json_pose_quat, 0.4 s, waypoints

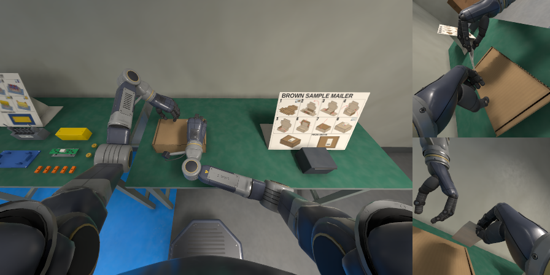R 550 55 187, 87 -3 -50, 50 -6 86, 0, tips 15 41 123, 21 51 126, 4 52 125, -13 48 121, -28 49 110. L 608 185 149, 15 -3 -99, 14 99 0, 30, tips 15 -25 124, 21 -70 125, 4 -69 125, -12 -70 122, -27 -72 109. Base. Head 0 53. Camera 111 3 646, 60 0 -80, 0 -100 0
{"right": {"position": [0.550, 0.055, 0.187], "rotation": [0.350, 0.636, 0.588, 0.356], "gripper": 0.000, "thumb": [0.015, 0.041, 0.123], "index": [0.021, 0.051, 0.126], "middle": [0.004, 0.052, 0.125], "ring": [-0.013, 0.048, 0.121], "little": [-0.028, 0.049, 0.110]}, "left": {"position": [0.608, 0.185, 0.149], "rotation": [0.077, 0.070, 0.995, -0.007], "gripper": 0.030, "thumb": [0.015, -0.025, 0.124], "index": [0.021, -0.070, 0.125], "middle": [0.004, -0.069, 0.125], "ring": [-0.012, -0.070, 0.122], "little": [-0.027, -0.072, 0.109]}, "base": [0.000, 0.000, 0.000], "head": [-0.002, 0.918]}

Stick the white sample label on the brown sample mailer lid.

{"right": {"rotation": [0.350, 0.636, 0.588, 0.357], "thumb": [0.016, 0.050, 0.120], "index": [0.020, 0.044, 0.123], "middle": [0.004, 0.050, 0.124], "ring": [-0.012, 0.048, 0.121]}, "left": {"position": [0.607, 0.185, 0.149], "index": [0.021, -0.069, 0.125], "middle": [0.004, -0.070, 0.125], "ring": [-0.012, -0.071, 0.122], "little": [-0.027, -0.071, 0.109]}, "base": [0.023, 0.049, -0.001], "head": [-0.004, 0.918]}
